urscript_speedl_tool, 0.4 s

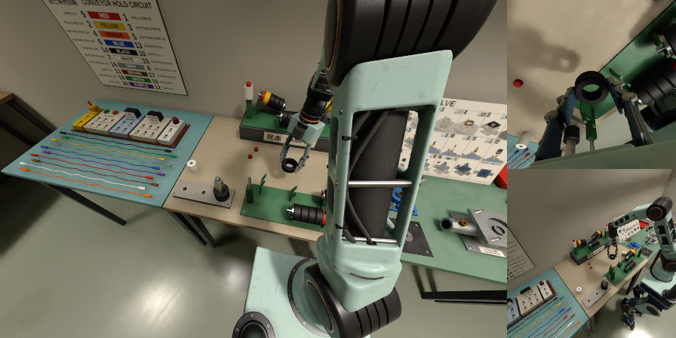R 143 516 412, -17 97 -18, 72 0 -69, 58. Base. Camera 657, 0 80 59, 100 0 0

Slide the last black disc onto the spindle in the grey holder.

speedl(in_tool([-0.175, -0.151, -0.035, -0.02, 0.02, -0.11]), a=5)
rq_move(164)
set_base([0.000, 0.000, 0.000])
